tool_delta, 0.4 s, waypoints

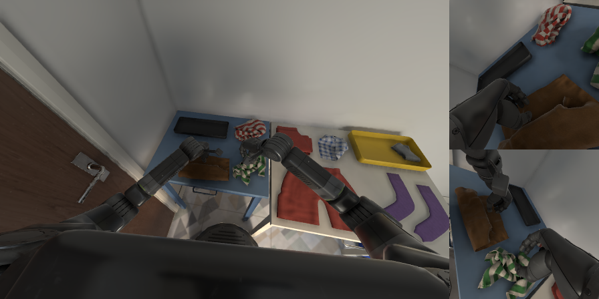R 102 574 358, 0 100 0, -50 0 87, 29, tips 15 25 124, 23 69 125, 6 69 125, -10 40 66, -21 39 60. L -100 660 409, -2 100 -8, -11 -9 -99, 14, tips 15 -32 124, 21 -61 125, 4 -62 125, -13 -62 122, -28 -64 109. Base. Head 5 55. Camera 1476, 0 82 57, 100 0 0

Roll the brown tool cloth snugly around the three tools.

R500500500500500500501t500500500i500500500m500501500r500500499l500500500 L501497518500500500501t500500500i500500500m500500500r500500500l500500500 B500500500
